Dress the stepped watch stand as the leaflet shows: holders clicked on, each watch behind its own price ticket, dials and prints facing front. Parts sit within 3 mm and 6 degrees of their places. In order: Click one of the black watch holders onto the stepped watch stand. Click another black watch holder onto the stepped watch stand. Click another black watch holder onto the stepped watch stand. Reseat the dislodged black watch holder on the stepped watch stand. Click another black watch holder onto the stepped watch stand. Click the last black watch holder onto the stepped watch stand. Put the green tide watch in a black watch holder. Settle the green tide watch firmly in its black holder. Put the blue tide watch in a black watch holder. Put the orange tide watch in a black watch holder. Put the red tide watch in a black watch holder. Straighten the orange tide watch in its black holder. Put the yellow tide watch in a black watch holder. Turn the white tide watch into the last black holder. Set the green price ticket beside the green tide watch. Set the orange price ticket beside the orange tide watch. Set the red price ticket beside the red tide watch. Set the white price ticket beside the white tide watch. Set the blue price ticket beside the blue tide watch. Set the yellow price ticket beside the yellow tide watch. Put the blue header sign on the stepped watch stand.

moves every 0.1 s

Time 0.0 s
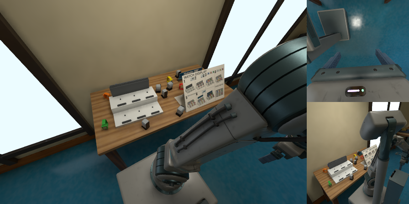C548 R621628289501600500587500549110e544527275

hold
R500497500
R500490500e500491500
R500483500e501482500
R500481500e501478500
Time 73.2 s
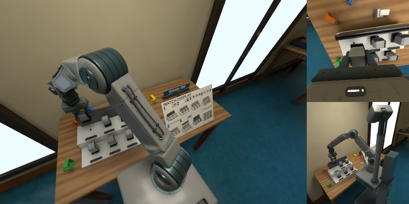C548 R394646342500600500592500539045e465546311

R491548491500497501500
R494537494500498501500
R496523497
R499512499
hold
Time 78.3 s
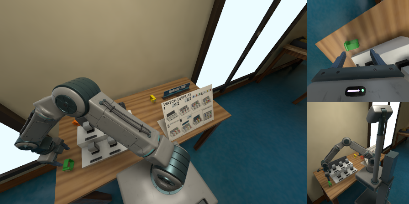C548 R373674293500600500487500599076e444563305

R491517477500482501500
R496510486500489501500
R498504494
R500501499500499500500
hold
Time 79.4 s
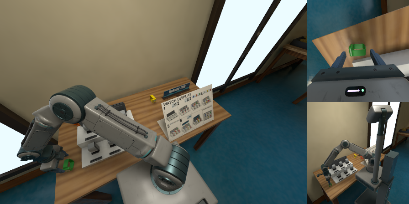C548 R372684288499600500473500596076e439570303

R500528500
R500524501
R500515501
R500508500
hold
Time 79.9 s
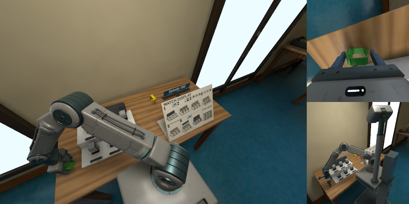C548 R371694288499600500473500596076e435576303

hold
hold
R501500500500500500473
hold
hold
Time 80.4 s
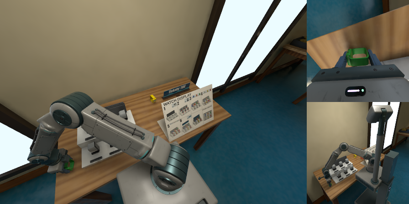C548 R372695288499600500473500596060e435576303

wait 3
R500495501
R502488502
R505476506500499500500
R510467511
R517458519500499500500
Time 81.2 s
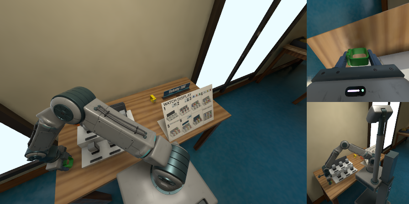C548 R374686290499600500473500596060e439570305

R523453525500498499500e533465517
R527451530500498499500
R529453533500498499500
R531457535500498500500
R534461537500497500500
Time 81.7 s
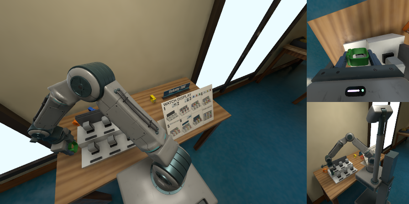C548 R386663305499600500469500595060e458552312

R536466540500497499500
R538470541500497499500
R538472543500497500500
R539473543500497500500
R539474544500497499500
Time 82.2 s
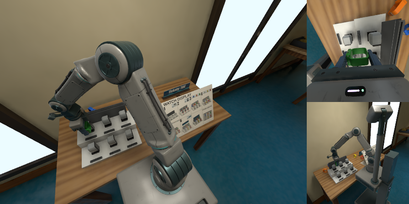C548 R405647327499600501464499593060e479541316

R539476544500497499500
R539479544500497500500
R538484542500498500500
R533497536500498500500
R526513530500498499500
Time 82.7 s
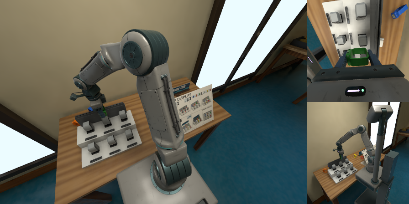C548 R424639349499600500460499592060e493536317

R519532521
R513543514500499500500e497515524
R507543508e494516523
R504535504
R501522501
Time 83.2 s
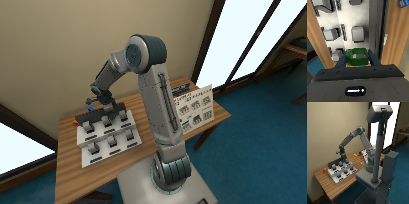C549 R430657356500600500458500591060e492542327

R501512500
hold
hold
R500500500
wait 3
R500508501
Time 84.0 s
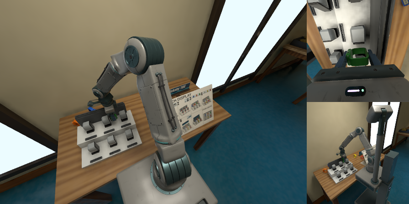C548 R430660356500600500458500591060e491543329

R500517502
R501521503
R503518503
R508513503500501500500
R512507504
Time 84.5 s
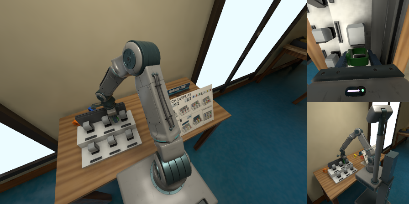C548 R431669357500600500458500591060e488547333

R515502506
R516500508
R518500508
R518500508
R516500506
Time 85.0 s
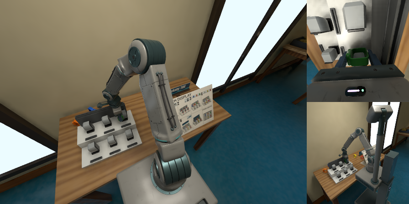C548 R439669361500600501459499591060e493546334

R514502506
hold
hold
hold
R501502500499500500510
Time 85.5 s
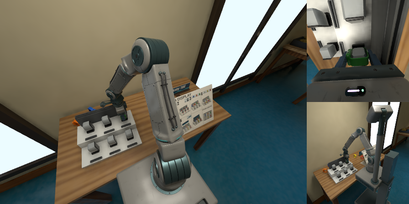C548 R442669363500600500459500591060e495546334

R501502500499500500506
hold
hold
hold
hold
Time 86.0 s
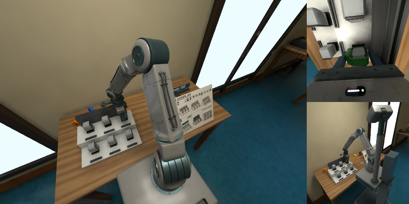C548 R442670363500600499459500591066e495546334

R499494500
R499485500
R500470500
R501459500500501500500
R501454500500506500500
